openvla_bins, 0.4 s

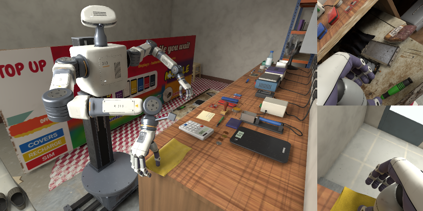R -22 225 637, 29 91 31, -62 42 -66, 40, tips 14 17 125, 21 72 125, 4 73 125, -13 73 121, -28 76 109. L 198 -63 1390, -2 91 42, -67 -32 67, 35, tips 15 -22 124, 21 -72 125, 4 -72 125, -12 -72 122, -28 -74 109. Base. Camera 622, 2 -90 -43

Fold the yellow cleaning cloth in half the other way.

129 128 127 175 145 95 88 128 129 128 128 128 128 128 128 128 128 128 128 128 128 128 128 128 127 128 128 128 92 128 128 128 128 128 128 128 128 128 128 128 128 128 128 128 128 128 128
